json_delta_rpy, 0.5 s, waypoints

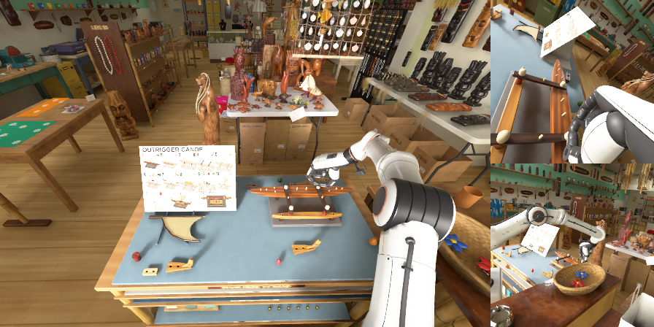R 754 128 108, 1 0 -100, 11 99 1, 0, tips 24 58 153, 27 72 154, 10 64 90, -14 61 80, -31 59 73. Base. Camera 21 190 758, 72 30 -62, 38 -92 0

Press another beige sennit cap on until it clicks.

{"arm": {"position": {"x": -46.2, "y": -19.2, "z": 20.0}, "rotation": {"roll": -0.2, "pitch": 0.1, "yaw": 0.1}, "thumb": {"thumb_x": 3.3, "thumb_y": 18.8, "thumb_z": -9.8}, "index": {"index_x": 3.9, "index_y": -16.4, "index_z": -9.5}, "middle": {"middle_x": -0.1, "middle_y": 0.0, "middle_z": -0.2}, "ring": {"ring_x": -0.1, "ring_y": 0.6, "ring_z": -0.9}, "little": {"little_x": 0.5, "little_y": 0.0, "little_z": -0.2}}, "base": {"forward": 0.0, "left": -0.1, "turn_left": 0.0}}
